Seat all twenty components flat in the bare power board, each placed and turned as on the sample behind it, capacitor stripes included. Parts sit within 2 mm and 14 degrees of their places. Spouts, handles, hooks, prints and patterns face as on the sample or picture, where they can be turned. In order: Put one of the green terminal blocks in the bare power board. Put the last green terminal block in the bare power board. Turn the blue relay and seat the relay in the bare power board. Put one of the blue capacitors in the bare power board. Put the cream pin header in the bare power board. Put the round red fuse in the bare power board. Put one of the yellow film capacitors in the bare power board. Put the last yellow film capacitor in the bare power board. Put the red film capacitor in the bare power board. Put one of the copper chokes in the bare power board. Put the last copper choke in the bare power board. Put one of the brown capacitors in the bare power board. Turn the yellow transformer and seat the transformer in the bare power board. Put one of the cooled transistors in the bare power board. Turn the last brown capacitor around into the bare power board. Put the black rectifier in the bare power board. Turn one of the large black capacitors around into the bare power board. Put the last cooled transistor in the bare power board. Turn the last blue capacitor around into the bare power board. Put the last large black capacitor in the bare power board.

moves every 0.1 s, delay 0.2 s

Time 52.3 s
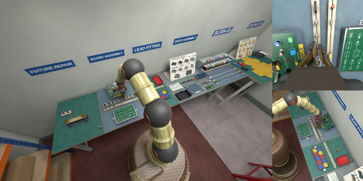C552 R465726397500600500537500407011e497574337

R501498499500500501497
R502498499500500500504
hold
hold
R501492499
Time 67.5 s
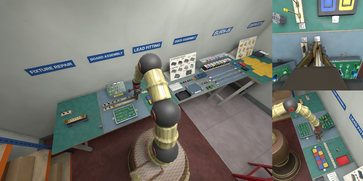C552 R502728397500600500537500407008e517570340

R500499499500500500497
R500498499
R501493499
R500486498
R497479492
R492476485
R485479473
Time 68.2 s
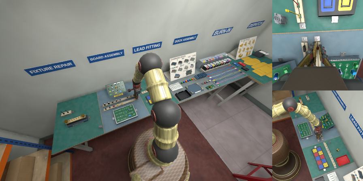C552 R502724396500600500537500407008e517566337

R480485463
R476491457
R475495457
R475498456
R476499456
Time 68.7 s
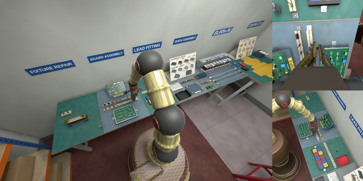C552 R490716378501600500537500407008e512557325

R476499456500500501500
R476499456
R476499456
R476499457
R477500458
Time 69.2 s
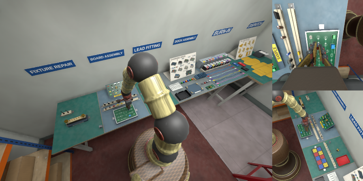C552 R478716357501600501537501407008e504553313

R479501462
R483506469
R488510478
R494512487
R498511495
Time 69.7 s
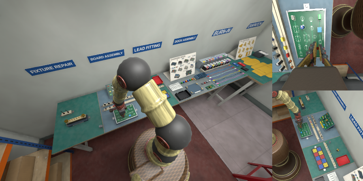C552 R467719337501600501537500407008e497553306

R500507499
R501502500
R501499500
hold
hold
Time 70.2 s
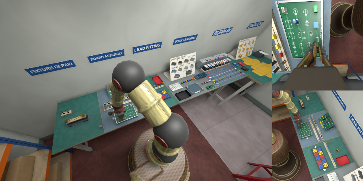C552 R466723335500600500537500407008e495556307

R501499500
hold
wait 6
R502499500
R503501500
R502503500
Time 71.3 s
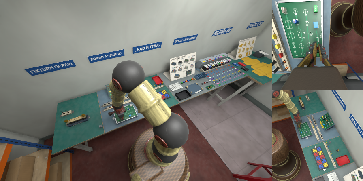C552 R466723336500600500537500407008e495556307

R501504500
R501504500
R502503499
R502501499
hold
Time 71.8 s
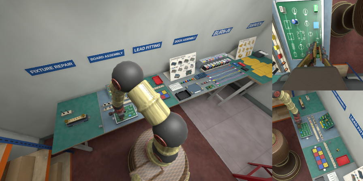C552 R466725336500600500537500407008e494557308

hold
R502501499500500500506
hold
hold
hold
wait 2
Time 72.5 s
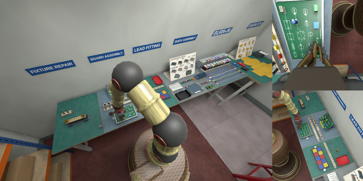C552 R466725336500600500537500407013e493558309

hold
hold
hold
R501493500
R501486500500500500506
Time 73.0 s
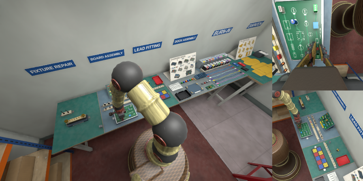C552 R466725336500600500537500407014e493558309

R501479502
R501477506
R498482520
R497491532
R495496543
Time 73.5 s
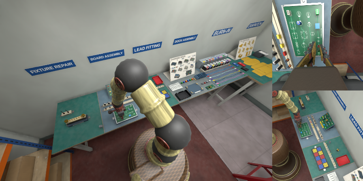C552 R465716342500600500537500407020e498553307

R494498548
R494498550
R494498549
R495498547
R495500543
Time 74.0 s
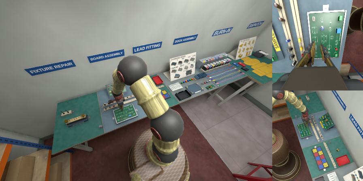C552 R462716364500600499537499407020e497559318

R496505533
R498510522
R500512511
R501510503
R501506499
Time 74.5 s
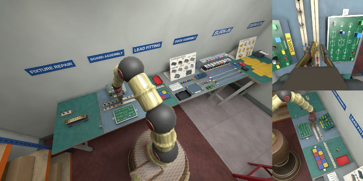C552 R460721380500600499537499407020e495566327

R501502499
hold
hold
R501499500
hold
hold
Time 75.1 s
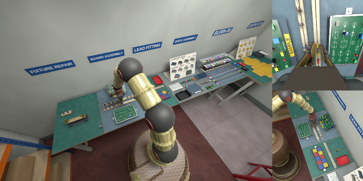C552 R460723380500600500537500407020e495567328

hold
R501501499
R501504499500499500500
R501507499
R501507500500500500488
R501505500
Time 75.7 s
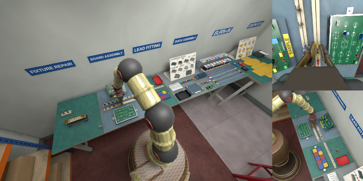C552 R460725380500600500538500407020e494569329

R501502500
R501500499
hold
hold
R501499499500500500497
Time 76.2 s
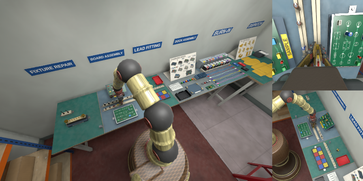C552 R460727380500600500538500407009e493570330

hold
hold
R502493499
R503487497
R505482488
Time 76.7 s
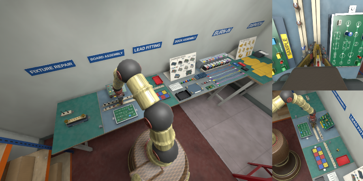C552 R460726380500600500538500407008e494570330

R507481478
R511487465
R513493456
R514497452
R514498453
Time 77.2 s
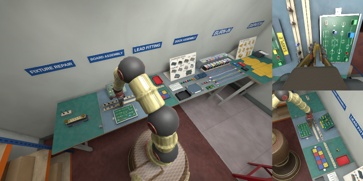C552 R464720366500600500538500407008e497561320

R514499454
R514499457
R512499464
R509501471
R506503481
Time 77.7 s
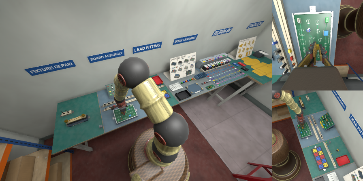C552 R471720344500600501538500407008e499555309

R504505489
R502504496
R501502499
R501500500500500501500
hold
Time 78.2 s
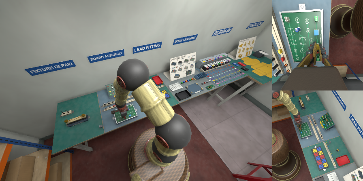C552 R472722338501600500538500407008e498555308

hold
hold
hold
R501500499
hold
R502502500
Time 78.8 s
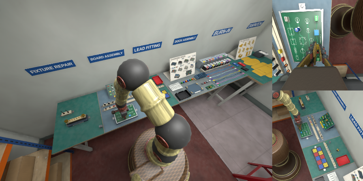C552 R472722338500600500538500407008e498555308

R501504500
R501505500
R501503500
hold
hold
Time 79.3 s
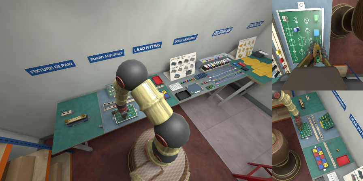C552 R472724338500600500538500407008e497557310

hold
R501501500500500500505
hold
hold
hold
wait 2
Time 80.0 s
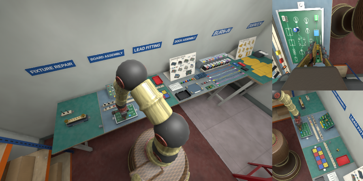C552 R472725338500600500538500407013e497557310

hold
hold
hold
R501492499
R501485499500500500507
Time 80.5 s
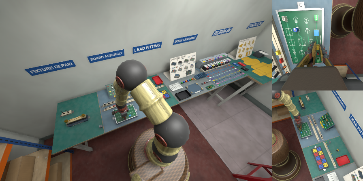C552 R472725338500600500538500407013e497557310

R501476501
R500473504
R493477515
R485486527
R479494538
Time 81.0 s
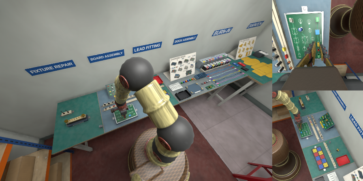C552 R470715341500600500538500407020e501551306

R475497544
R475498546
R475498545
R477500542
R479503539
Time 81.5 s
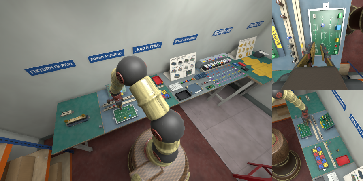C552 R456714366500600499538499407020e496558316

R485511528
R491517516
R498518505
R501513500
R501507499
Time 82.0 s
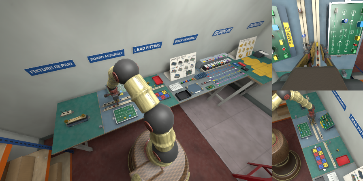C552 R450720376500600499538499407020e490567325

R501502499
hold
R501499500
hold
hold
hold
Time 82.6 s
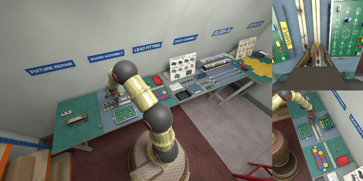C552 R450723376500600500538500407020e489569326

R501501499
R500504499
R500506499
R501507499500500500487
R502506499
R502503499
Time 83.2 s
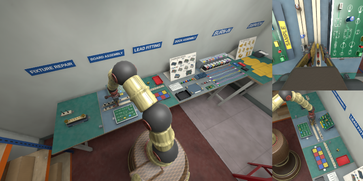C552 R450726376500600500538500407020e488571327

hold
hold
hold
hold
R501492499
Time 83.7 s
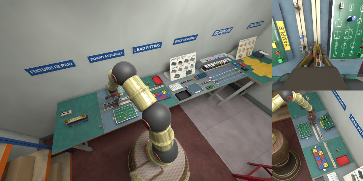C552 R450727376500600500538500407008e488571327

R501486497500500500497
R503482486
R505483474
R507487461
R508493452
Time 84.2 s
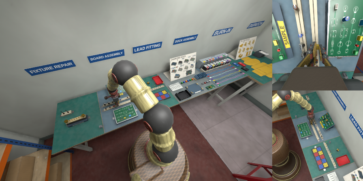C552 R451721370500600500538500407008e490566322

R508498450
R508499453
R508500460
R506500468
R504502479
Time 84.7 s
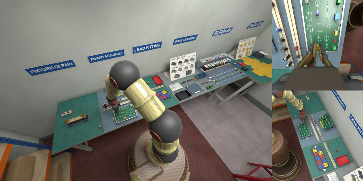C552 R454720347500600501538500407008e491558310

R503505488
R502505495
hold
R501499500
hold
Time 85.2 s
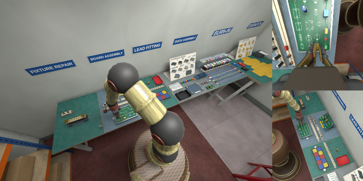C552 R455722340500600500538500407008e490559308

hold
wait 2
R501500500
R501501500
R501502500
R500503500
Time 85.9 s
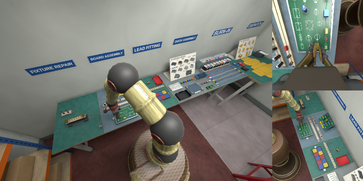C552 R455723341500600500538500407008e490559308

R501504499
R501503499
hold
hold
hold
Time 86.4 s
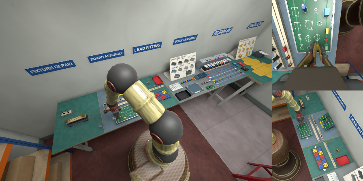C552 R455725341501600500538500407008e489560309

R501500500500500501505
hold
hold
hold
hold
hold
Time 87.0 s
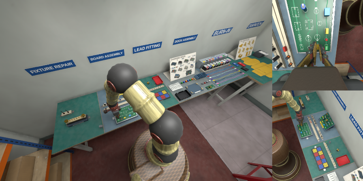C552 R455725341500600500538500407011e489561310

hold
hold
R501492499
R501485500500500500507
R500477502
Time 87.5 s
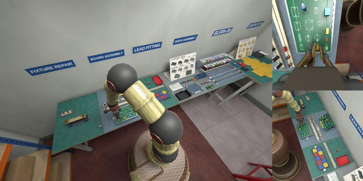C552 R455725341500600500538500407013e489560309

R499473505
R494479517
R487487530
R481495541
R479498547
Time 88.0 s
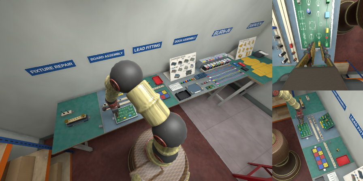C552 R451714348500600500538500407020e492556309

R479500546
R482501542
R487507530
R492514519
R497516508
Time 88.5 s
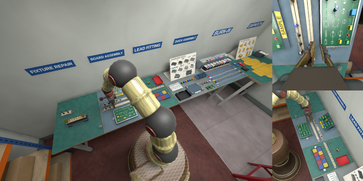C552 R441716370500600499538499407020e487565320

R500513502
R501507499
R502503498
hold
R501499500
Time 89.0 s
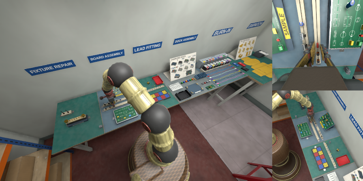C552 R440722372500600499538499407020e485570323

hold
hold
hold
R501501499501501500500
R501504499
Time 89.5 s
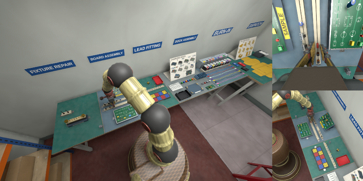C552 R440723372500600500538500407020e484570323

R501506499
R501506500500500500487
R501505500
R501503500
hold
